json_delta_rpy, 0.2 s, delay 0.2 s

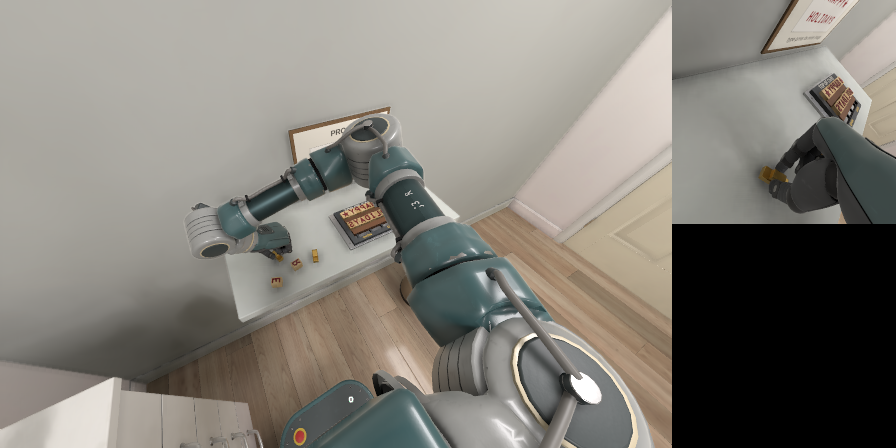R 487 -61 875, 0 -1 -100, 30 -95 1, 1, tips 15 34 125, 16 57 126, 6 44 74, -10 40 66, -22 39 60. Camera 121 -40 1384, 56 -31 -77, -49 -87 0

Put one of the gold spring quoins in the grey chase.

{"arm": {"position": {"x": -2.5, "y": -6.1, "z": 16.6}, "rotation": {"roll": -0.2, "pitch": -0.4, "yaw": 2.0}, "grip": 0.00, "middle": {"middle_x": 0.0, "middle_y": 0.1, "middle_z": -2.4}, "ring": {"ring_x": 0.0, "ring_y": 0.0, "ring_z": -1.7}, "little": {"little_x": 0.2, "little_y": 0.0, "little_z": -1.4}}}
